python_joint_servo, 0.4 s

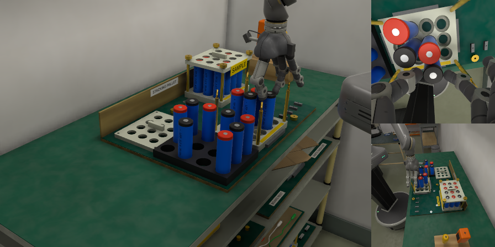R joints -51 35 -48 127 32 41 39, 478 57 152, 1 -4 -100, 21 -98 4, 37, tips 0 -31 176, 30 94 177, 0 29 178, -30 108 170. Torso joints 838. Base. Camera -393 843 623, 77 -45 -45, -50 -87 2
arm.servo_j([-0.896, 0.612, -0.840, 2.212, 0.554, 0.722, 0.688])
arm.gripper.move(0.037)
arm.move_thumb(0.000, -0.031, 0.176)
arm.move_index(0.030, 0.094, 0.177)
arm.move_middle(0.000, 0.029, 0.178)
arm.move_ring(-0.030, 0.108, 0.170)
torso.move(0.838)
base.move(0.000, 0.000, 0.000)

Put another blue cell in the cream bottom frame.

arm.servo_j([-0.960, 0.540, -0.899, 2.202, 0.434, 0.790, 0.696])
arm.gripper.move(0.043)
arm.move_thumb(0.000, -0.034, 0.176)
arm.move_index(0.030, 0.116, 0.164)
arm.move_middle(0.000, 0.033, 0.178)
arm.move_ring(-0.030, 0.118, 0.163)
